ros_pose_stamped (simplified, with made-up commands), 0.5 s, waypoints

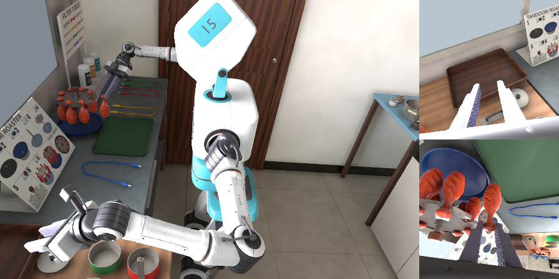R 579 -384 1029, 38 64 -67, -86 51 0, 24. L 494 517 1127, 76 -24 -60, -30 -95 0, 35. Base. Camera 161 998 1793, -7 -81 -58, -100 1 10
right_pose: {position: {x: 0.5791, y: -0.3842, z: 1.0292}, orientation: {x: -0.453, y: 0.793, z: 0.200, w: 0.354}}
right_gripper: {position: 0.0243}
left_pose: {position: {x: 0.4941, y: 0.5171, z: 1.1270}, orientation: {x: 0.884, y: -0.138, z: 0.441, w: 0.066}}
left_gripper: {position: 0.0352}
base: {forward: 0.0000, left: 0.0000, turn_left: 0.000}

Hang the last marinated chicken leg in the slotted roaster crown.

right_pose: {position: {x: 0.6213, y: -0.3822, z: 1.0290}, orientation: {x: -0.409, y: 0.816, z: 0.181, w: 0.365}}
right_gripper: {position: 0.0222}
left_pose: {position: {x: 0.4940, y: 0.5174, z: 1.1270}, orientation: {x: 0.884, y: -0.138, z: 0.442, w: 0.067}}
base: {forward: 0.0000, left: 0.0000, turn_left: 0.001}
